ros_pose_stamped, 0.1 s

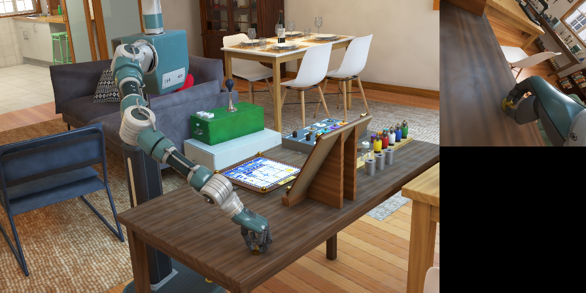R 651 -321 798, 0 0 -100, 88 47 0, 10, tips 15 33 124, 24 59 125, 6 59 125, -10 41 61, -21 39 55. Base. Camera 1354 -1438 1605, -55 76 -34, 82 56 -7
pose: {position: {x: 0.6512, y: -0.3207, z: 0.7975}, orientation: {x: 0.515, y: 0.857, z: -0.001, w: 0.001}}
gripper: {position: 0.0105}
thumb: {thumb_x: 0.0150, thumb_y: 0.0332, thumb_z: 0.1242}
index: {index_x: 0.0238, index_y: 0.0587, index_z: 0.1251}
middle: {middle_x: 0.0060, middle_y: 0.0586, middle_z: 0.1253}
ring: {ring_x: -0.0099, ring_y: 0.0405, ring_z: 0.0614}
little: {little_x: -0.0207, little_y: 0.0393, little_z: 0.0553}
base: {forward: 0.0000, left: 0.0000, turn_left: 0.000}

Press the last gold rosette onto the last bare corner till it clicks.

pose: {position: {x: 0.6519, y: -0.3200, z: 0.8119}, orientation: {x: 0.515, y: 0.857, z: -0.002, w: 0.000}}
gripper: {position: 0.0000}
thumb: {thumb_x: 0.0160, thumb_y: 0.0472, thumb_z: 0.1192}
index: {index_x: 0.0227, index_y: 0.0525, index_z: 0.1231}
middle: {middle_x: 0.0055, middle_y: 0.0527, middle_z: 0.1223}
ring: {ring_x: -0.0099, ring_y: 0.0405, ring_z: 0.0584}
little: {little_x: -0.0207, little_y: 0.0393, little_z: 0.0533}
base: {forward: 0.0001, left: 0.0001, turn_left: 0.000}
